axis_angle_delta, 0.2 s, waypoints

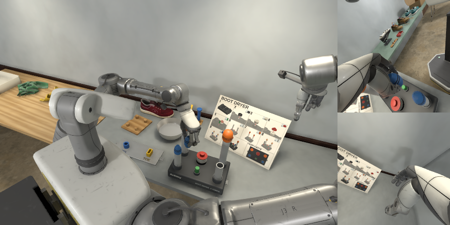R 721 -292 519, 0 0 -100, 100 -8 0, 69, tips 12 8 134, 26 93 135, 7 94 135, -11 43 71. L 518 60 283, -1 1 -100, 24 97 0, 27, tips 15 -30 134, 27 -73 135, 7 -73 135, -11 -47 60. Base. Camera -64 -377 993, 58 55 -60, 69 -73 -1

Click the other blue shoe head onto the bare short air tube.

right position: 0.0 0.0 0.0; gripper: 7.0; thumb: 0.0 0.0 0.0; index: 0.0 0.0 0.0; middle: 0.0 0.0 0.0; ring: 0.0 0.0 0.0
left position: 1.9 -5.1 -0.9; rotation: -0.67 -0.73 0.12 0.7; gripper: 1.2; thumb: 0.5 -4.0 -1.8; index: -0.4 2.3 -0.8; middle: -0.1 2.1 -0.9; ring: 0.0 0.0 0.0
base: 0.0 0.0 0.0
